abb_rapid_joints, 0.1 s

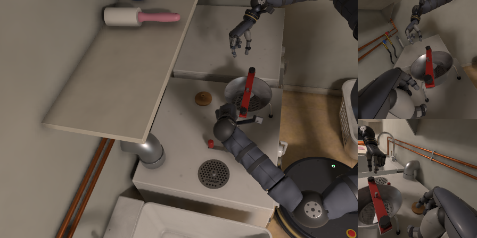R joints 42 83 -44 99 127 -50 -21, 500 -349 1059, -4 49 -87, 89 42 19, 27, tips 15 18 124, 15 75 125, 7 43 74, -10 41 65, -21 39 59. L joints 70 26 -67 79 109 -67 -33, 534 -13 1029, -24 -23 -95, -15 97 -19, 21, tips 15 -22 124, 15 -72 125, 6 -43 74, -10 -41 66, -21 -40 59. Torso joints 738. Base. Camera 591 599 1915, 15 -57 -81, -99 -7 -13
T_ROB_R: MoveAbsJ [42.0,83.2,-43.7,98.6,126.6,-50.1,-21.4], vmax, fine, tool0;
T_ROB_R: g_MoveTo 26.6;
T_ROB_R: Set_thumb [14.8,17.7,123.9];
T_ROB_R: Set_index [14.9,75.2,125.3];
T_ROB_R: Set_middle [6.5,43.4,74.1];
T_ROB_R: Set_ring [-9.6,40.8,65.2];
T_ROB_R: Set_little [-21.3,38.9,58.8];
T_ROB_L: MoveAbsJ [70.3,25.6,-67.0,79.4,108.6,-67.0,-33.4], vmax, fine, tool0;
T_ROB_L: g_MoveTo 20.8;
T_ROB_L: Set_thumb [15.0,-21.7,124.1];
T_ROB_L: Set_index [15.1,-71.7,125.2];
T_ROB_L: Set_middle [6.1,-43.4,73.8];
T_ROB_L: Set_ring [-9.9,-40.8,65.6];
T_ROB_L: Set_little [-21.2,-39.6,59.0];
Set_torso [737.5];
Set_base [0.0,0.0,0.0];

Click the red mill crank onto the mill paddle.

T_ROB_R: MoveAbsJ [38.8,86.5,-44.7,98.4,131.5,-41.8,-14.8], vmax, fine, tool0;
T_ROB_R: g_MoveTo 26.7;
T_ROB_R: Set_thumb [14.6,17.8,123.9];
T_ROB_R: Set_index [14.8,75.5,125.1];
T_ROB_R: Set_middle [6.5,43.7,73.7];
T_ROB_R: Set_ring [-9.6,39.8,65.6];
T_ROB_R: Set_little [-21.1,39.1,58.9];
T_ROB_L: MoveAbsJ [67.5,30.5,-68.5,83.4,106.3,-58.1,-22.5], vmax, fine, tool0;
T_ROB_L: g_MoveTo 21.0;
T_ROB_L: Set_thumb [15.2,-21.2,124.0];
T_ROB_L: Set_index [15.0,-70.8,125.1];
T_ROB_L: Set_middle [6.1,-43.6,74.1];
T_ROB_L: Set_ring [-9.9,-39.9,65.9];
T_ROB_L: Set_little [-21.0,-39.1,59.6];
